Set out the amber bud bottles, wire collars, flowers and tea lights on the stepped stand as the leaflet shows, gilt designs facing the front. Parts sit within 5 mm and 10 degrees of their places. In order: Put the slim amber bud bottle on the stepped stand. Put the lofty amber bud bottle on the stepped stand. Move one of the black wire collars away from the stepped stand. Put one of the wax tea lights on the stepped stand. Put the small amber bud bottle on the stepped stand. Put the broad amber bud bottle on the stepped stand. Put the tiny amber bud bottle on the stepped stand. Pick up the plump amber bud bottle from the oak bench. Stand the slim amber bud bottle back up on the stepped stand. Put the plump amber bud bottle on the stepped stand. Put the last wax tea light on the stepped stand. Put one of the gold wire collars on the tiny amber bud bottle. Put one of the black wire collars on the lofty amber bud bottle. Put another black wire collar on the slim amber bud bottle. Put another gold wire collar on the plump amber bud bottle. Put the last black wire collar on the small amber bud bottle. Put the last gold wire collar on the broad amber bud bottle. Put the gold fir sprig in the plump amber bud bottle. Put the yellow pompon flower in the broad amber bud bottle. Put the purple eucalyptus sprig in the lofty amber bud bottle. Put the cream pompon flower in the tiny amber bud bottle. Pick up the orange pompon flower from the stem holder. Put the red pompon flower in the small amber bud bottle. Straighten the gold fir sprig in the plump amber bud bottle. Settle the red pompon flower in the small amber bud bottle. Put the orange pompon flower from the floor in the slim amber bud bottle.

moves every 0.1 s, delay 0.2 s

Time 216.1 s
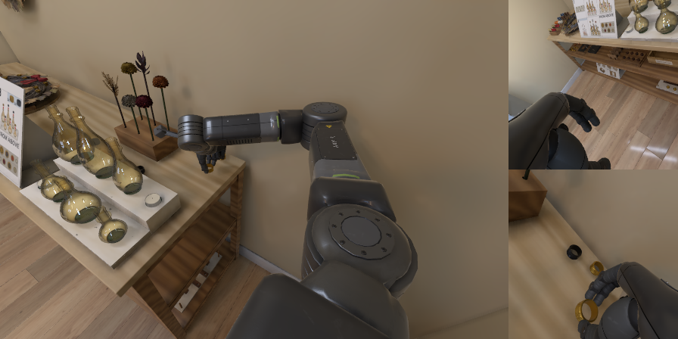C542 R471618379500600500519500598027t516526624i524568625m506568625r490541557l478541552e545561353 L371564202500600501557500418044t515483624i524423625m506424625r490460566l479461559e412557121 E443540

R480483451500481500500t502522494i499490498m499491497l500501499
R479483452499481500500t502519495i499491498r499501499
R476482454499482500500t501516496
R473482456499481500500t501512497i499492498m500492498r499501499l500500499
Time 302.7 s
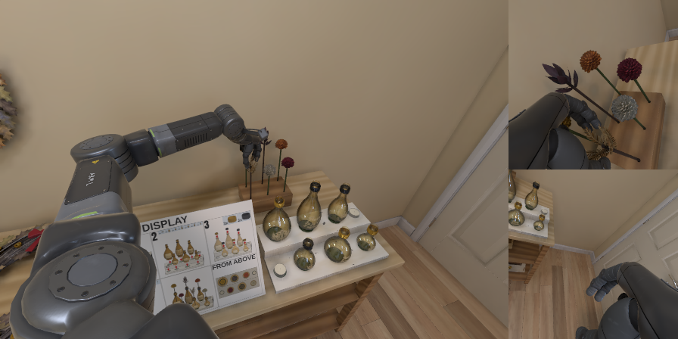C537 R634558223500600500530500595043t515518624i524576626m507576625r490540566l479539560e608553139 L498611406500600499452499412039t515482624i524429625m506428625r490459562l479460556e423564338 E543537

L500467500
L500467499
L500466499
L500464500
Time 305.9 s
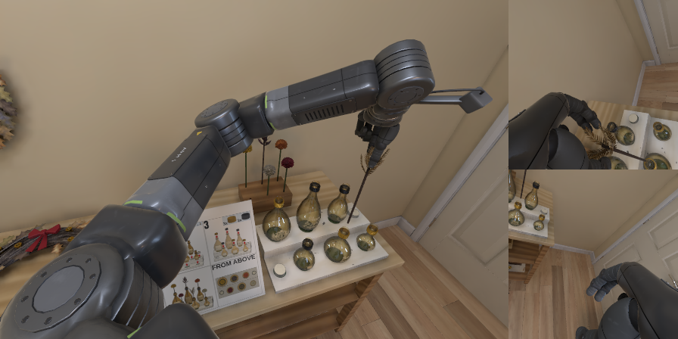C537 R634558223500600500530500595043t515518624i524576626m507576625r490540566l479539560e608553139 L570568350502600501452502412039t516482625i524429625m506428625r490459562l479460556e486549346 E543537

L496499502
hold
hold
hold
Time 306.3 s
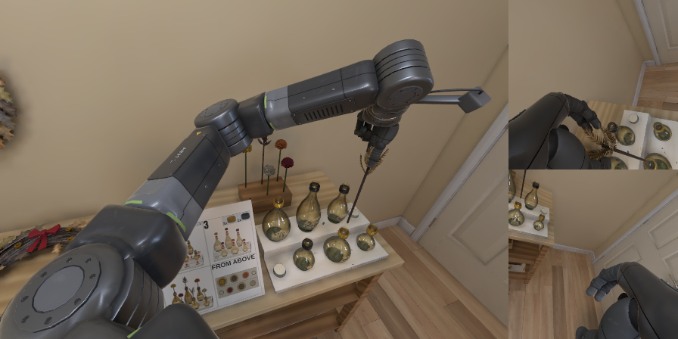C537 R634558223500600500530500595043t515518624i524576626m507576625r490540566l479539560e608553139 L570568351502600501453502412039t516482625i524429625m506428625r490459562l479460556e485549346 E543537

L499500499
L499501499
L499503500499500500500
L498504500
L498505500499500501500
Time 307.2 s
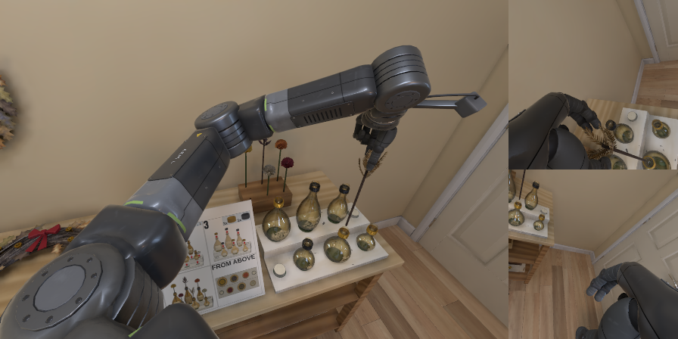C537 R634558223500600500530500595043t515518624i524576626m507576625r490540566l479539560e608553139 L570570350501600499452500412039t516482625i524429625m506428625r490459562l479460556e485550346 E543537

L498507501
L498509501
L498509500
L498506499
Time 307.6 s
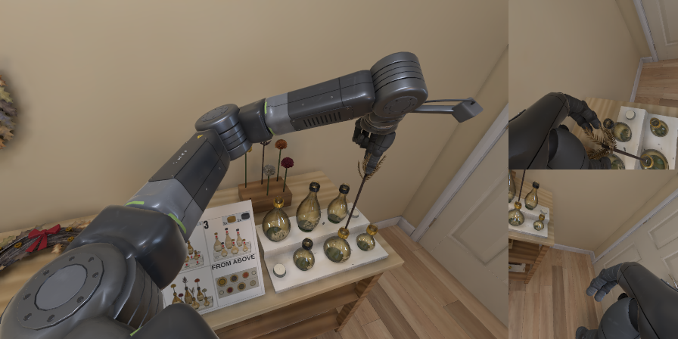C537 R634558223500600500530500595043t515518624i524576626m507576625r490540566l479539560e608553139 L570573350501600498452499412039t516482625i524429625m506428625r490459562l479460556e485552346 E543537

hold
L499499500
hold
hold
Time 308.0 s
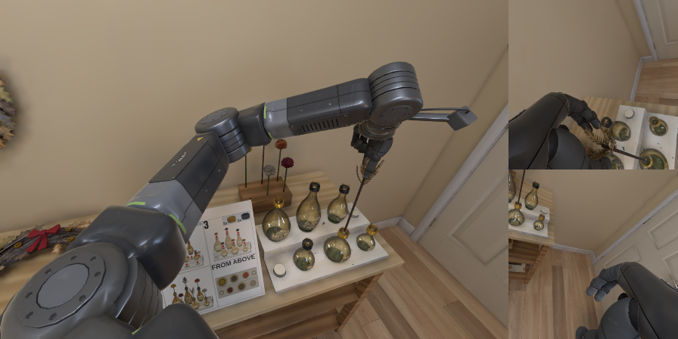C537 R634558223500600500530500595043t515518624i524576626m507576625r490540566l479539560e608553139 L570576350501600498453499412039t516482625i524429625m506428625r490459562l479460556e484553346 E543537

L498503500
L498509500
L498519501
L499526501
L498533501
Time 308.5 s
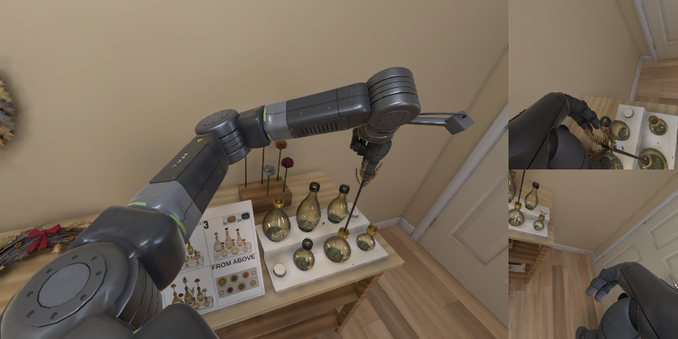C537 R634558223500600500530500595043t515518624i524576626m507576625r490540566l479539560e608553139 L570578350501600499452499412039t516482625i524429625m506428625r490459562l479460556e484554346 E543537

L498536501e494517501
L498538501e493516501
L499536500e496514500
L498532500e495515500
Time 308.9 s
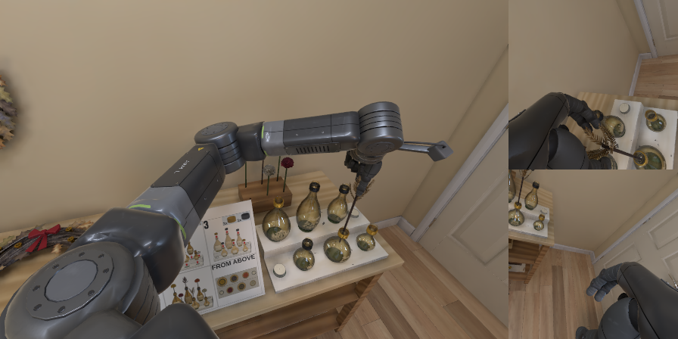C537 R634558223500600500530500595043t515518624i524576626m507576625r490540566l479539560e608553139 L570592351501600499453499412039t516482625i524429625m506428625r490459562l479460556e482561347 E543537

L498526500
L498519501
L499511500
hold
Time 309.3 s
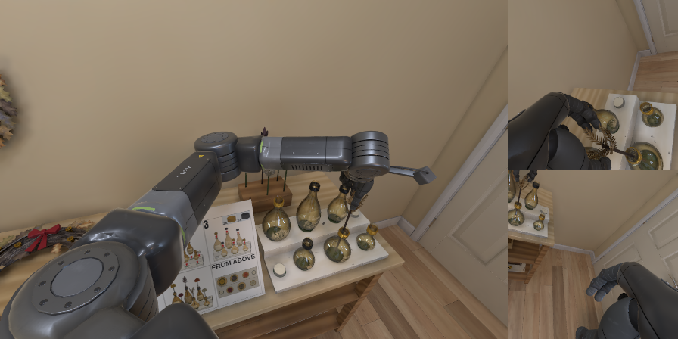C537 R634558223500600500530500595043t515518624i524576626m507576625r490540566l479539560e608553139 L570605351501600498452499412039t516482625i524429625m506428625r490459562l479460556e481566347 E543537

L499501500
hold
hold
hold
L498499500
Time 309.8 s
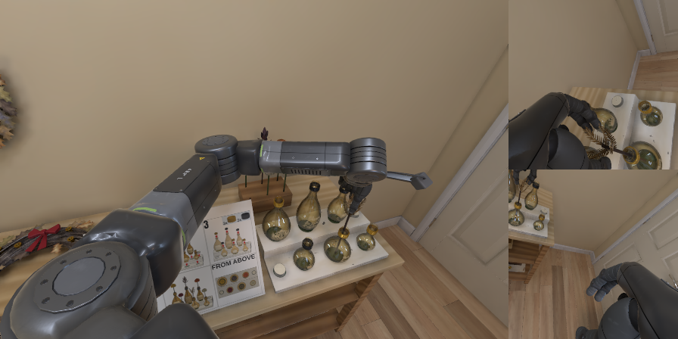C537 R634558223500600500530500595043t515518624i524576626m507576625r490540566l479539560e608553139 L570607351501600499452499412039t516482625i524429625m506428625r490459562l479460556e480568347 E543537

hold
L498499499
L498500499
L498502499
L498503500
L498503501t499496499m500502500
L497501502
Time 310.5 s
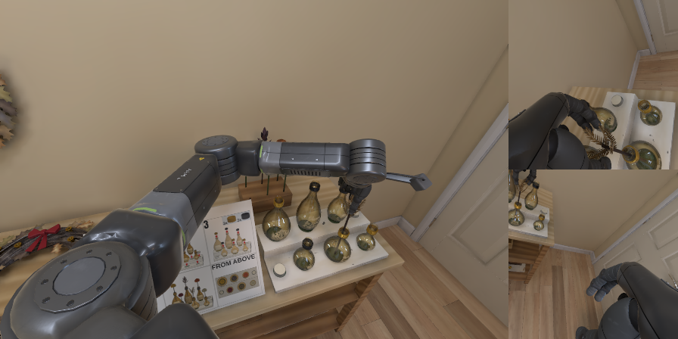C537 R634558223500600500530500595043t515518624i524576626m507576625r490540566l479539560e608553139 L570608350501600499452499412039t516482625i524429625m506428625r490459562l479460556e480568347 E543537

L497500501499500499500
hold
hold
hold
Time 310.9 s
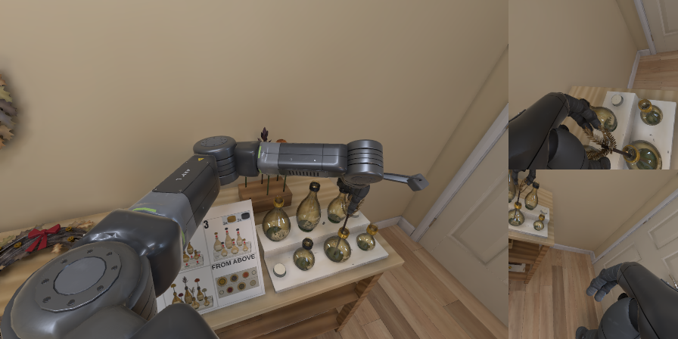C537 R634558223500600500530500595043t515518624i524576626m507576625r490540566l479539560e608553139 L569608351501600498453499412038t515482624i524429625m506428625r490459562l479460556e479569347 E543537

Lt500498500i500501500m500501500
Lt501500500i500501500m500501500
Lt500501500i500499500m500499500
Lt500502500i500498500m500498500
Lt500502500i500497500m500497500
Lt500503500i500496500m500497500
Lt500508500i500490500m500490500r500500502l500500501
Lt500510500i500487500m500488500l500500502
Lt500508500
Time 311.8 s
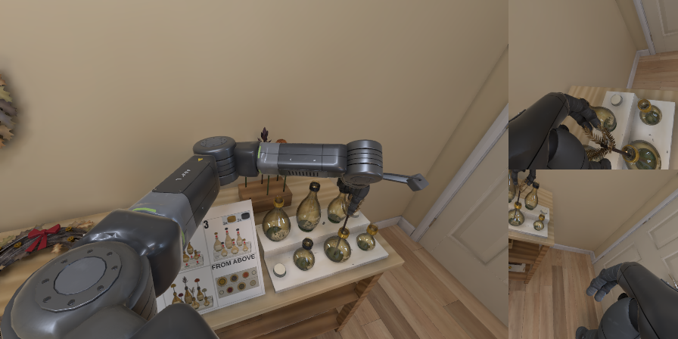C537 R634558223500600500530500595043t515518624i524576626m507576625r490540566l479539560e608553139 L569608351502600498452499412044t515484624i524426625m507425626r490459562l479460556e479569347 E543537

Lt500504500r500500502
Ll500500501
hold
Ll501501501
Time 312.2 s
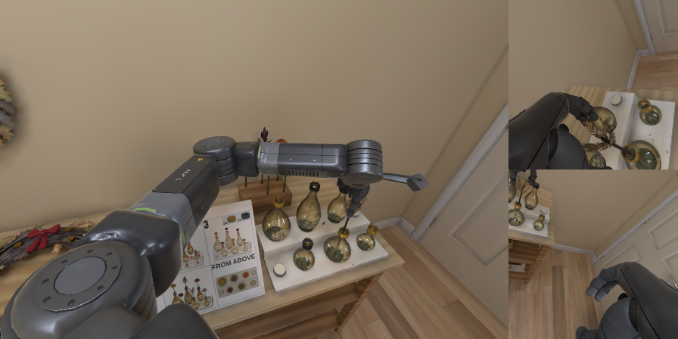C537 R634558223500600500530500595043t515518624i524576626m507576625r490540566l479539560e608553139 L569608351502600498452499412065t515494624i524413625m507413626r490459564l478460558e479569347 E543537

Lr500500501
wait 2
L499488500
L499477500t500498500i500501500m500501500
L499469500
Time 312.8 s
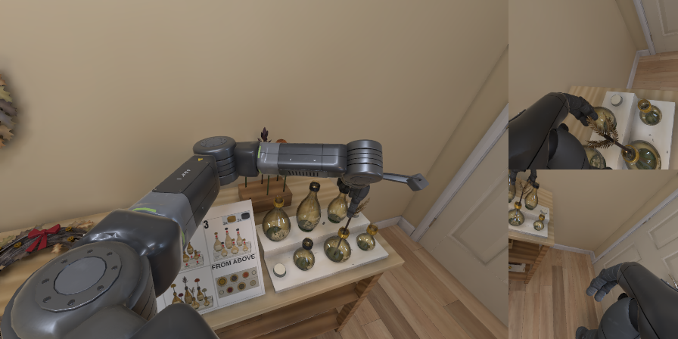C537 R634558223500600500530500595043t515518624i524576626m507576625r490540566l479539560e608553139 L569608351502600498452499412066t515494624i524413625m507413626r490460566l479461560e479569347 E543537

L496469502
L487474511500499500500
L476480523500498500500e477487505
L465488532500497501500e469492505
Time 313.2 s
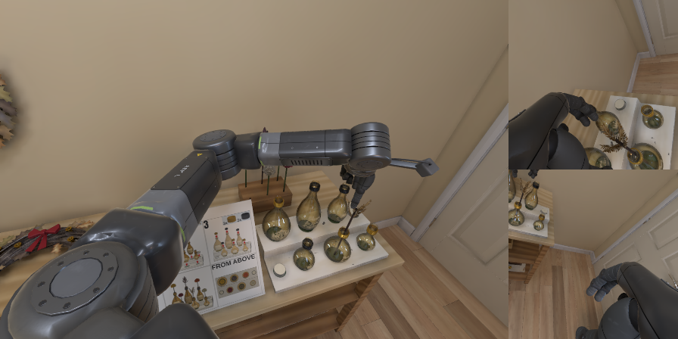C537 R634558223500600500530500595043t515518624i524576626m507576625r490540566l479539560e608553139 L569598351502600498452499412064t515493624i524414625m507414626r490460566l479461560e480565347 E543537

L460491537501497500500e463495504
L459494538501496500500
L458493539500496500500
L459494538500496501500
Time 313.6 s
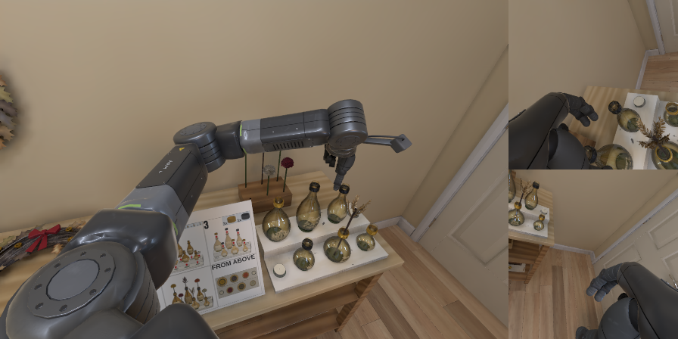C537 R634558223500600500530500595043t515518624i524576626m507576625r490540566l479539560e608553139 L558592362501600498456499410064t515492624i524414625m507414626r490460566l479461560e468562349 E543537

L459494539500496501500
L460494538500496500500
L459494538500496500500e471494496
L458494538501496500500
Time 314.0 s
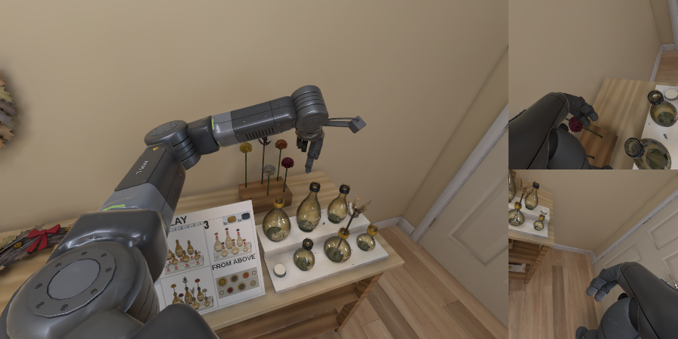C537 R634558223500600500530500595043t515518624i524576626m507576625r490540566l479539560e608553139 L541590378501600499461499408064t515492624i524414625m507414626r490460566l479461560e454561348 E543537

L459493538501496500500
L460493538501496500500
L460494538500496501500
L460495538500496500500
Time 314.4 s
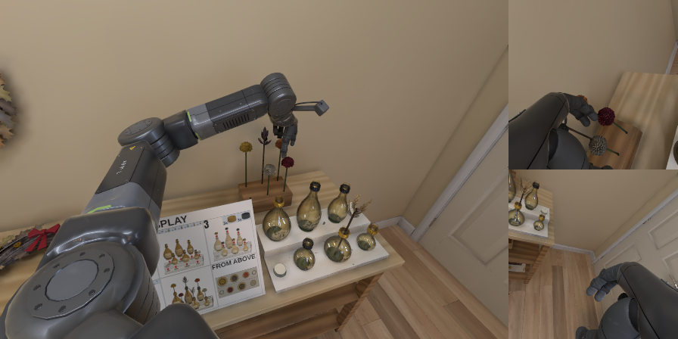C537 R634558223500600500530500595043t515518624i524576626m507576625r490540566l479539560e608553139 L525587394501600499466499406064t515492624i524414625m507414626r490460566l479461560e443559346 E543537

L459494539501496500500
L459495539501496500500
L461497537501496501500e494495498
L465510533501497501500
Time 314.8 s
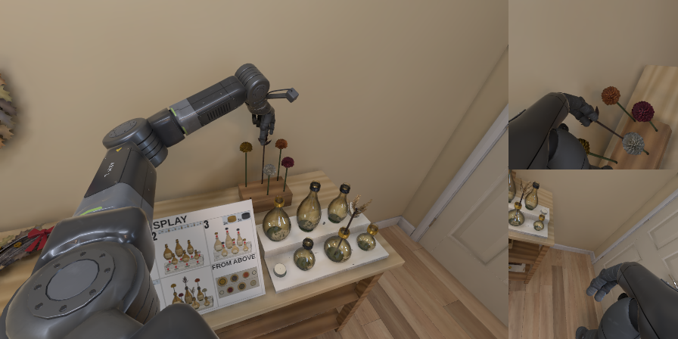C537 R634558223500600500530500595043t515518624i524576626m507576625r490540566l479539560e608553139 L509585409500600499471499404064t515492624i524414625m507414626r490460566l479461560e437559345 E543537

L472522527501497500500
L482528516
L493523506
L499513500
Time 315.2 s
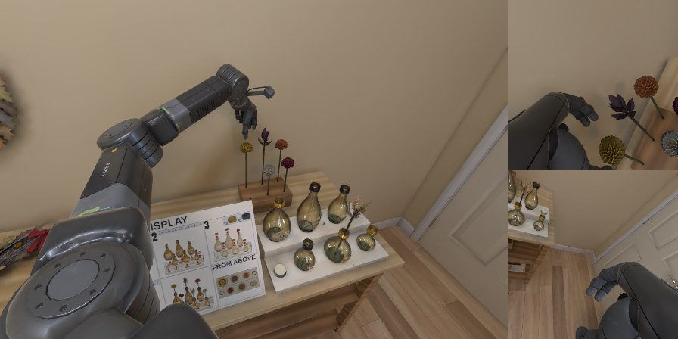C537 R634558223500600500530500595043t515518624i524576626m507576625r490540566l479539560e608553139 L494590423500600500475500403063t515492624i524414625m507414626r490460566l479461560e436559344 E543537

hold
L500499499
hold
hold
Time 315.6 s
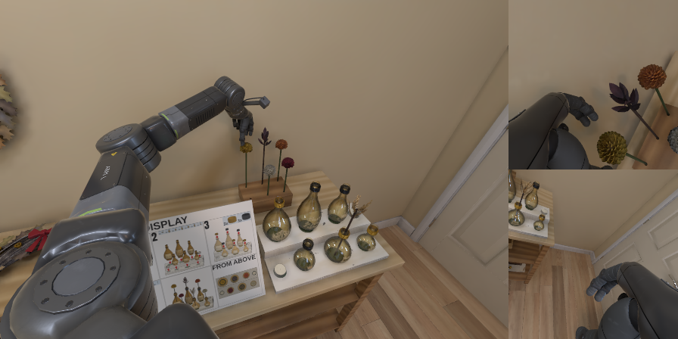C537 R634558223500600500530500595043t515518624i524576626m507576625r490540566l479539560e608553139 L493596425500600500476500403063t515492624i524414625m507414626r490460566l479461560e434561343 E543537

hold
hold
L501499499
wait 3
L500507499
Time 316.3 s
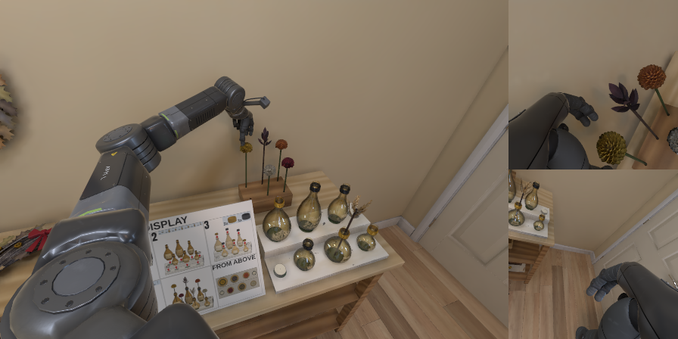C537 R634558223500600500530500595043t515518624i524576626m507576625r490540566l479539560e608553139 L493596425500600500476500403063t515492624i524414625m507414626r490460566l479461560e434561343 E543537

L500515499500499500500
L500520499
L500521500
L500519500
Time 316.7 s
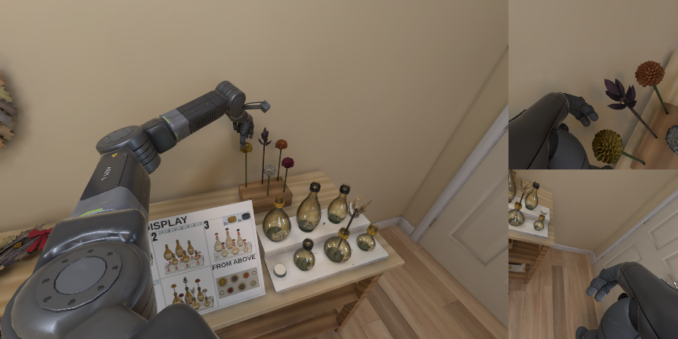C537 R634558223500600500530500595043t515518624i524576626m507576625r490540566l479539560e608553139 L493600424500600500477500403063t515492624i524414625m507414626r490460566l479461560e434562343 E543537

L500516499
L500509499
hold
hold
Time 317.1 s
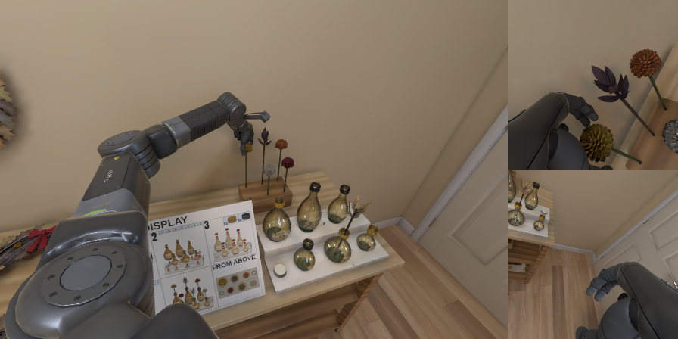C537 R634558223500600500530500595043t515518624i524576626m507576625r490540566l479539560e608553139 L493608424500600500477500403063t515492624i524414625m507414626r490460566l479461560e434564343 E543537

Lt500497500i500503500m500503500
Lt500491500i500509500m500509500
Lt500496500i500502500m500502499
Lt501484499i499507500m500507499r500500498l500500498
Lt500498500i500503500m500504500r500501500l500500501
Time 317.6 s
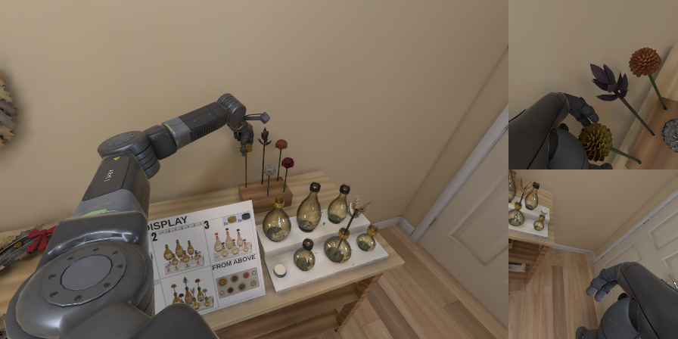C537 R634558223500600500530500595043t515518624i524576626m507576625r490540566l479539560e608553139 L493608424500600500477500403054t515488624i524419625m507419626r490460566l479461560e434565343 E543537

Lt500501500i500505500r500501500l500500501
Lt500497500i500502500m500501500r500500501l500500501
Lt501481497i499508499m500507498r500499498l500500498
Lt502467491i498514497m499514495r500500497l501500497
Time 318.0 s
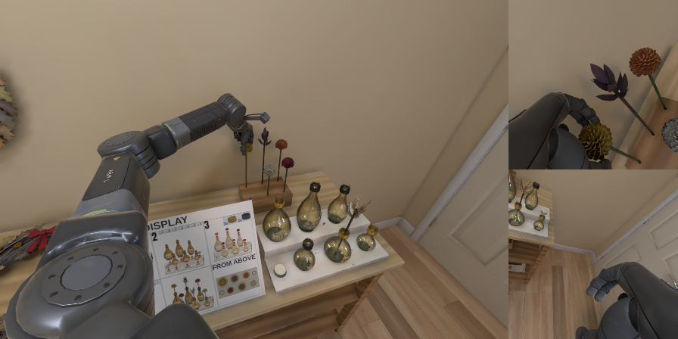C537 R634558223500600500530500595043t515518624i524576626m507576625r490540566l479539560e608553139 L493608424500600500477500403047t515485624i524423625m506423626r490460566l479461560e434565343 E543537

Lt503463488i498518496m499517494r500500497
Lt502469491i499516497m499515496r500500497l501499497
Lt502474493r500500497
Lt501482496i500510498m500509498l501500498
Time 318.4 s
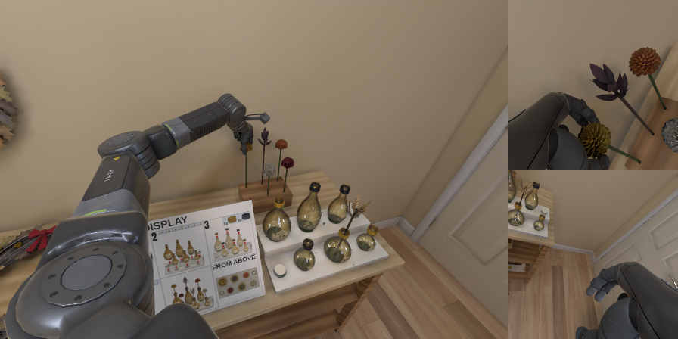C537 R634558223500600500530500595043t515518624i524576626m507576625r490540566l479539560e608553139 L493608424500600500477500403038t515478624i523425625m506425624r490460563l479461557e434565343 E543537

Lt501489498i500506499m500505499r500500497l500500498
Lt501494499i500503500m500502500l500500498
Lt501497500i500501500m500501500r500499497l500500498
L500493499t501500500i499500500m500499501l500499498
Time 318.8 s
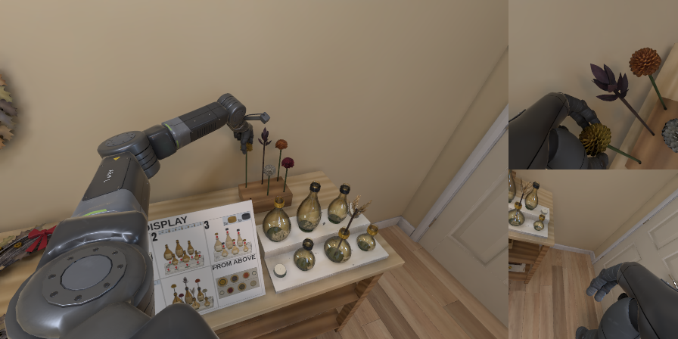C537 R634558223500600500530500595043t515518624i524576626m507576625r490540566l479539560e608553139 L493608424500600500477500403034t515477624i524428625m506427624r490460560l479460554e434565343 E543537

L500483499t501501500r500498499l500499499
L500472500t500499500i500502500m500501500r500499501l500499501
L500467500t500499500r500500503l500500503
L500465499t500499500m500501500r500500503
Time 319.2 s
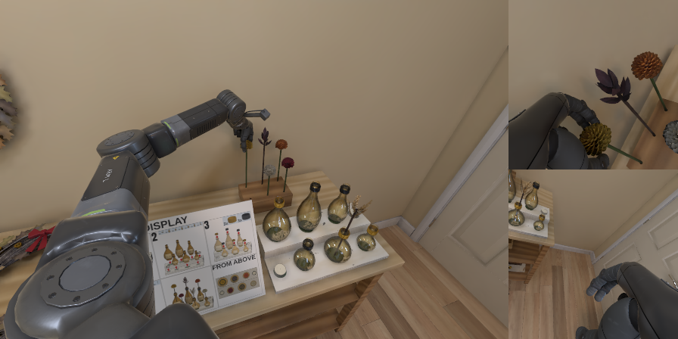C537 R634558223500600500530500595043t515518624i524576626m507576625r490540566l479539560e608553138 L493604424500600500477500403037t515478624i523426625m506426625r490459558l478459552e434564343 E543537

L500466499i500501500r500500503l501501503e505488503
L502465496t500499500r500500503e504488502
L504465491l501501502e503488502
L509465479t500499500r500501502
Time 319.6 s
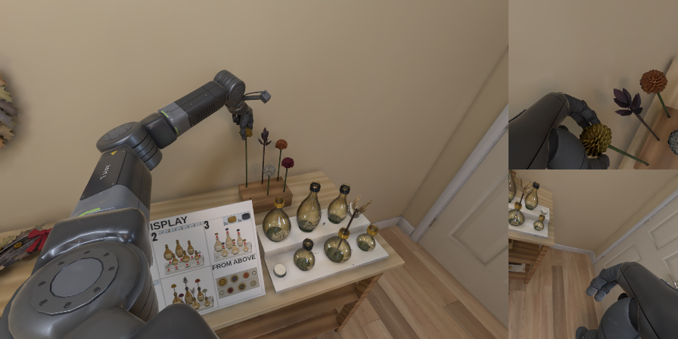C537 R634558223500600500530500595043t515518624i524576626m507576625r490540566l479539560e608553139 L493590424500600500477500403037t515479624i524427625m506427625r490459561l479460556e435560344 E543537

L514466466t500499500l500500501
L518467457501500500500l500500501
L519468454r500500501
L519468453m500499500
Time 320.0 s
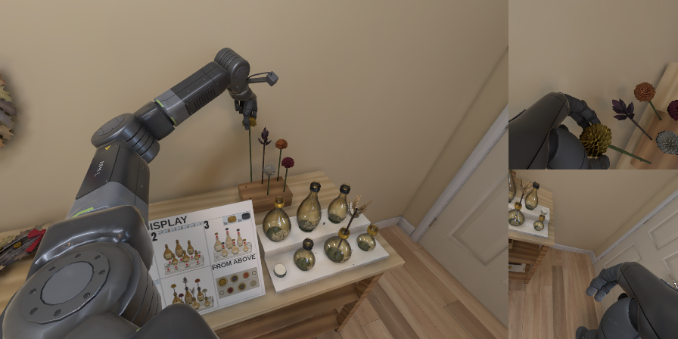C537 R634558223500600500530500595043t515518624i524576626m507576625r490540566l479539560e608553139 L497576414500600501477501403038t515480624i524427625m506427625r490460564l479461557e435556344 E543537

L520468453500500499500
L520468454e507489502
L520468454m500501500e511486503
L520467454500501500500m500501500
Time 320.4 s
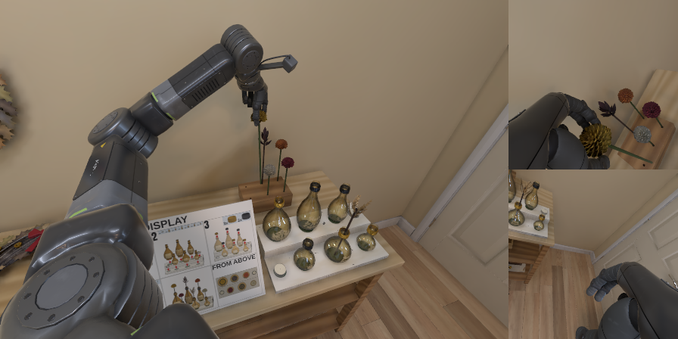C537 R634558223500600500530500595043t515518624i524576626m507576625r490540566l479539560e608553139 L505563396501600502477503403038t515480624i524427625m506426625r490460564l479461558e434553344 E543537

L521468453i500501500
L520468454500500499500e520479503
L520469455t501499500e518471500
L516476462i500501500e512469497
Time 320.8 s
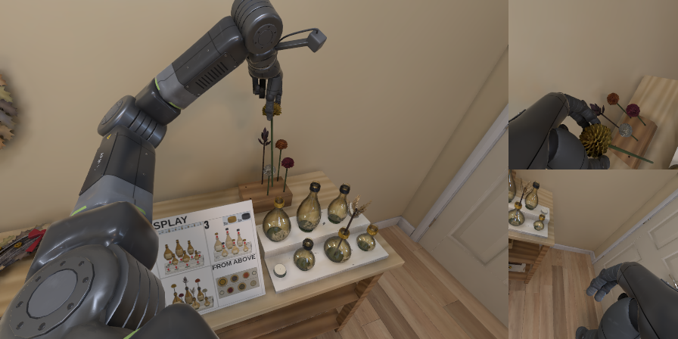C537 R634558223500600500530500595043t515518624i524576626m507576625r490540566l479539560e608553139 L513551377501600503477503403038t515480624i524427626m506426625r490460564l479461558e440548345 E543537

L512489472e505477496
L506499485l500500501e500488497
hold
L499500500
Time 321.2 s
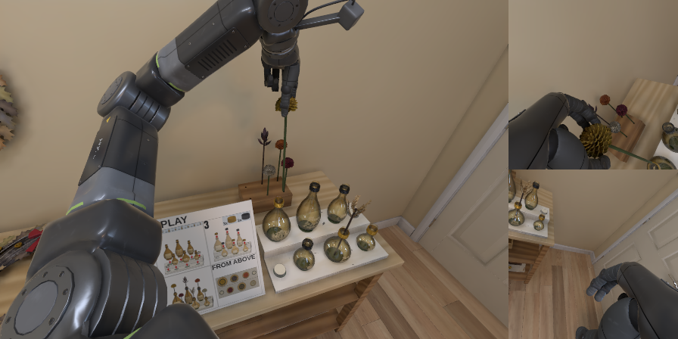C537 R634558223500600500530500595043t515518624i524576626m507576625r490540566l479539560e608553139 L519543363502600503477504403039t515480625i524427626m506426625r490460564l479461558e445537345 E543537

hold
hold
hold
hold
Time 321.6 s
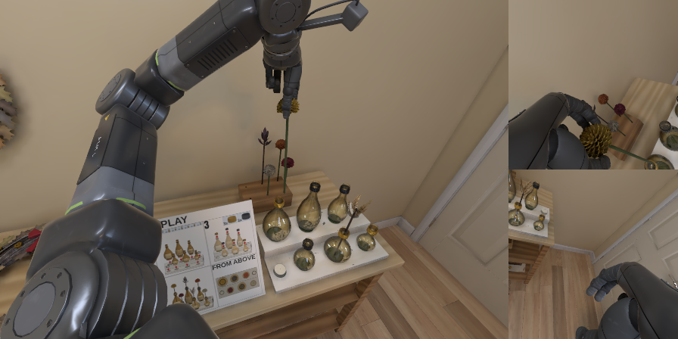C537 R634558223500600500530500595043t515518624i524576626m507576625r490540566l479539560e608553139 L520544362502600503477503403039t515480625i524426626m506426625r490460565l479461559e445536344 E543537

L500501500501500500500
L499502500501500501500t500498500e498498499
L499504500e497496498
L499504500501500502500e497495498
L500505500e498496498
L500505500501500502500e498496498
